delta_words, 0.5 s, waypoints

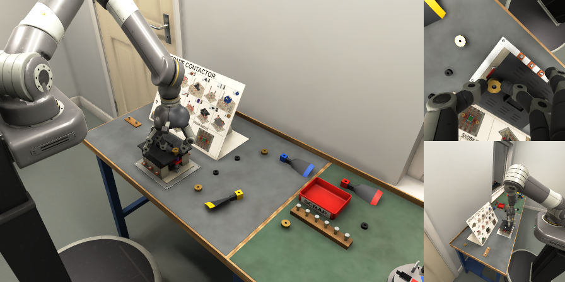R -135 712 908, 0 100 0, -99 0 17, 20, tips 0 -24 176, 30 95 176, 0 20 178, -30 94 176. Base. Camera 831, -1 60 80, 100 1 0

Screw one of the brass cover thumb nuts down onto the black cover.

R left 1 up 9 away 2 ccw 17 open 9t500495500i500500500m500505500r500500500 B500500500
